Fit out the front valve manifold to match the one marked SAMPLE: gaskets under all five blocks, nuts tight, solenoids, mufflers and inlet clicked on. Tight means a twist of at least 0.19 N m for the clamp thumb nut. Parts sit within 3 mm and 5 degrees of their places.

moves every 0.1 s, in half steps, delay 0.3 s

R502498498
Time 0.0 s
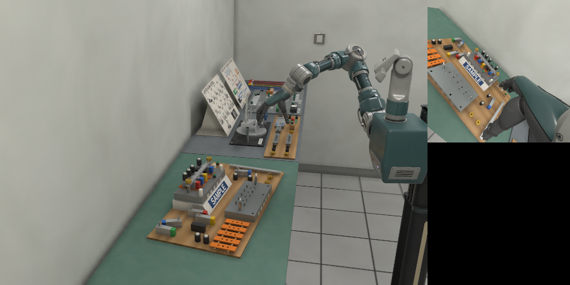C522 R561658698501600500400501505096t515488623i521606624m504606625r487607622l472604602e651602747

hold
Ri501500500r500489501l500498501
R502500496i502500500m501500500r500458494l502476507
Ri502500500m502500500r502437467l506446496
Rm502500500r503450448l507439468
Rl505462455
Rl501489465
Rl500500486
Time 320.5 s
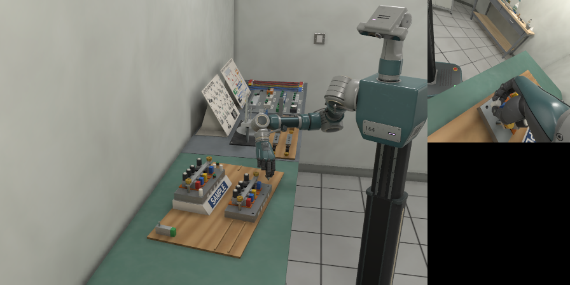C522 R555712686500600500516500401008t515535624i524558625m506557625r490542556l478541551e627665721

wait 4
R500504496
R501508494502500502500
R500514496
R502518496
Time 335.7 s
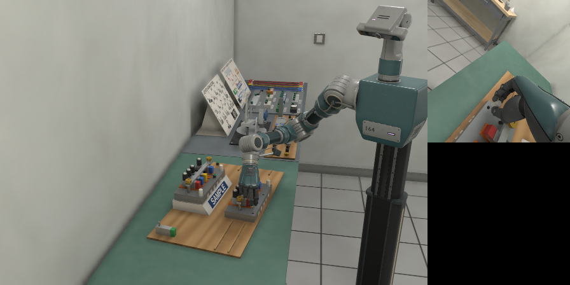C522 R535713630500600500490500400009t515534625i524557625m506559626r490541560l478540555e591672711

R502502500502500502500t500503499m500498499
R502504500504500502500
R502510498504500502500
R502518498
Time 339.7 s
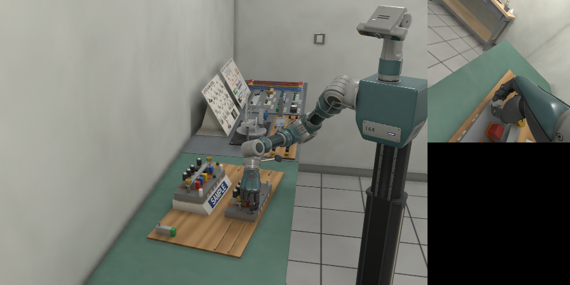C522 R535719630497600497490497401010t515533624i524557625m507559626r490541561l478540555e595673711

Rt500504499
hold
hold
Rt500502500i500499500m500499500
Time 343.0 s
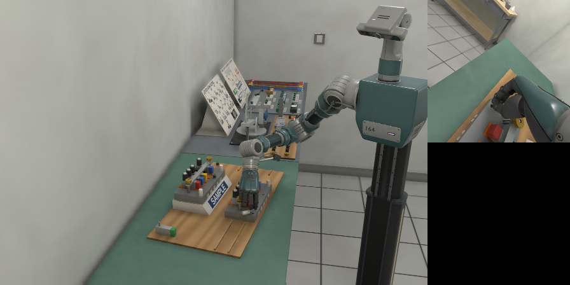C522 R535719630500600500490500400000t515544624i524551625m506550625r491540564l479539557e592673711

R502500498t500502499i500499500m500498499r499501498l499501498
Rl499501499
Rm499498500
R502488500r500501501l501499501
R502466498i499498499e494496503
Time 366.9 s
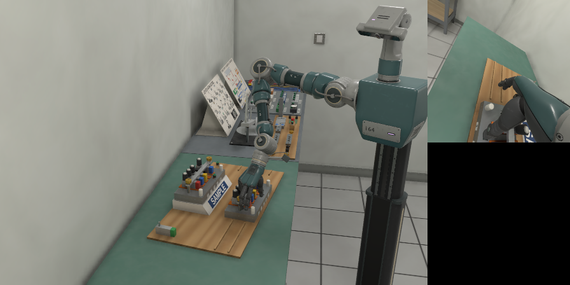C522 R534712628500600500439500421096t515488623i524606624m506606625r490540566l479539560e551607708

R488464559500510500500t500512500i500489500m500488500
R481474580500514500500t500513500i500488500m500488500
R476480596500516500500t500514500i500488500m500488500
R475484602500518500500t500512500i500488500m500488500
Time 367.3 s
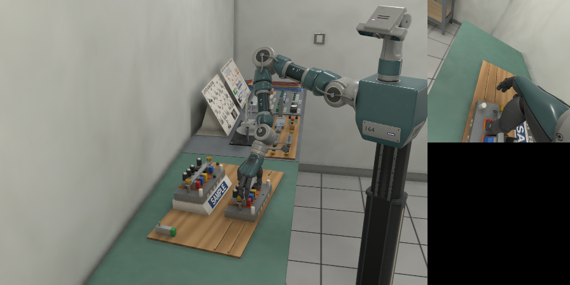C522 R533703632500600500437500423075t515503624i524591625m506595625r490540566l479539560e553594707

R474486606502520500500t500510500i500488500m500488500
R475488604502520500500t500508500i500495500m500488500
R475488604500518500500t500502500i500494500m500495500
R475486604500518500500t500503500m500495500
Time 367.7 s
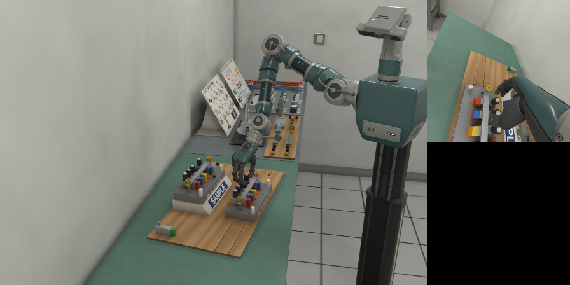C522 R528698649500600499429499429048t515517624i524578625m506582625r490540566l479539560e564584714

R473486604502518500500m500499499
R473486604502520500500t501509498i499495499m500495499r500501498l500500498
R473486602500520500500t500501500i500499500m500499500r500501500l500499500
R473486602500518500500t500506498i499497499m500496499r500500499l500500499
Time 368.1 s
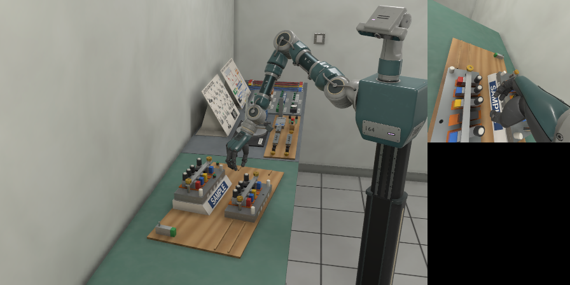C522 R521695674500600499419499441029t515525624i524568626m506570625r490540566l479539560e578582722

R473486602500518500500t499497501i500502500m500500501r500500501l500500501
R473484604502518500500
R471484601502518500500t500496501
R473486600502518500500e505522511
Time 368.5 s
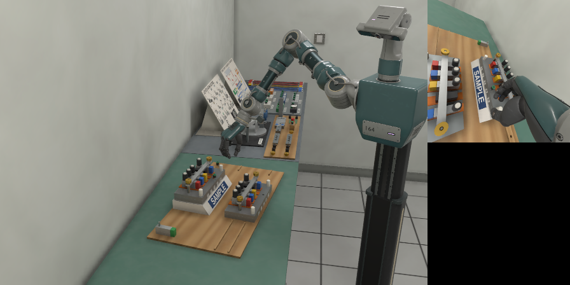C522 R516693694500600499412499452021t516530624i524565625m506567625r490541565l479539559e587582727

R474488592500518500500
R477492584500516500500
R480500572502514500500
R481508562502512500500
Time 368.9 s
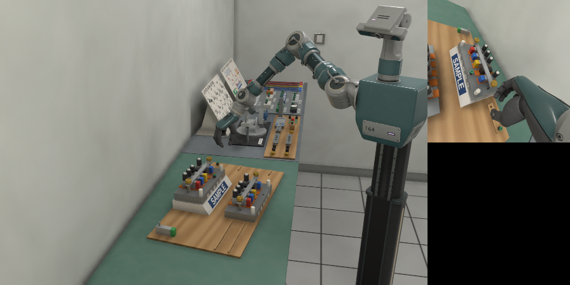C522 R509690720500600499406500466024t515527624i523566625m506567626r490540566l479539560e590585729

R484520553502510500500
R487528543502508500500
R490538533502508500500
R493548525
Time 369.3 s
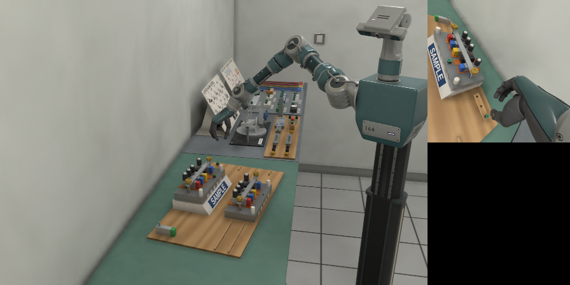C522 R504690735500600499403500475025t515527624i523566625m506567626r490540566l479539560e589589730

R494558517500504500500
R497566510
R500574504
R500574498e486574500
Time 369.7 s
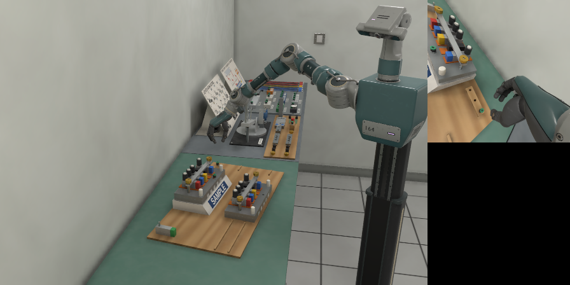C522 R501698746500600500402500482025t515527624i523566625m506567626r490540566l479539560e585598731

R500560496
R500542496
R502520496502500500500
hold
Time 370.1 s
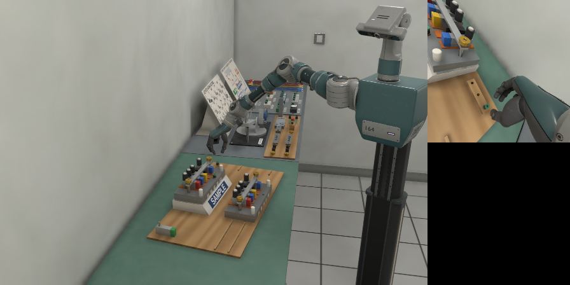C522 R501714748500600499401500483025t515527624i523566625m506567626r490540566l479539560e582612732

hold
hold
hold
hold
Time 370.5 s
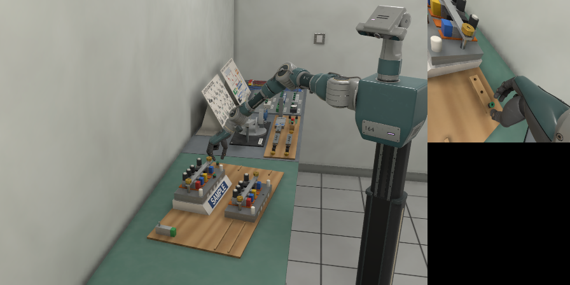C522 R501720748500600500401500483025t515527624i523566625m506567626r490540566l479539560e582617731

R500498496
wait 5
R502498496
hold
hold
R501512492
R501524490502500500500
R501526492e510544499
R502522496e522554502
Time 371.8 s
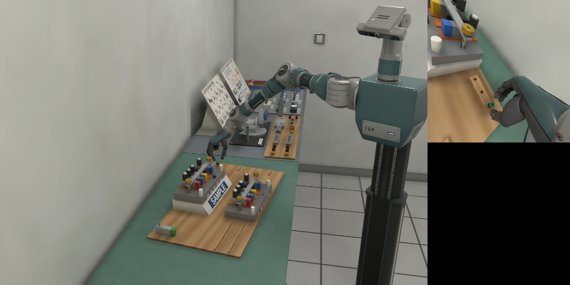C522 R501720747500600500401500483025t515527624i523566625m506567626r490540566l479539560e581617731

R504514498500502500500e514538500
Re502520498
hold
Rt500503500i500498500m500497500
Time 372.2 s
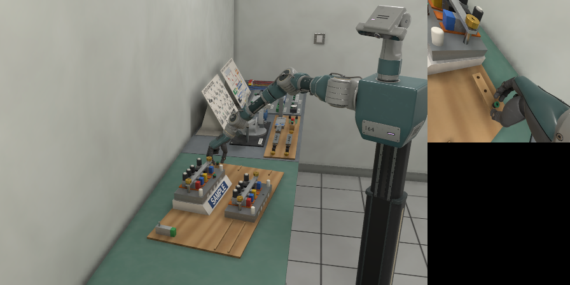C522 R500726747500600500401500483025t515527624i523566625m506567626r490540566l479539560e584625732

Rt500505500i500493500m500495500
Rt500505500i500491500m500495500
Rt500504500i500496500m500494500
Rt500504500i500496500m500494500
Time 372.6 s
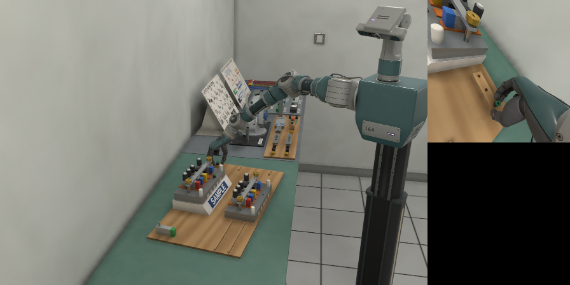C522 R500727747500600500401500483024t515528624i523566625m506566626r490540566l479539560e585626732

Rt500504500
Rt499500500i501500500m500499499
Rt500505498i500499499m500497498r500500499l500500499
Rt501507498i499498499m500496498r500500497l500500497
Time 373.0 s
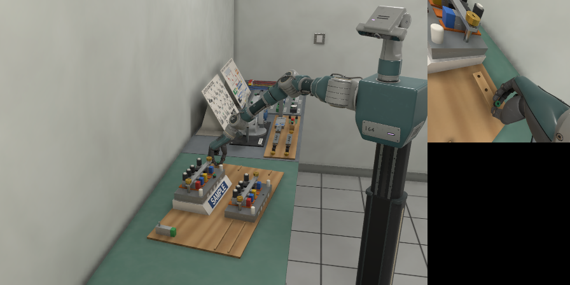C522 R500727747500600500401500483012t515533624i523559625m506560626r490540566l479539560e585626732

Rt501507498l501500497
R502494496t500507498i499496499m500495498r500500497
R502474496t500509497i499495498m500494497r500500497l501501498
R503450494t500511496i499495498m500493497l500500498
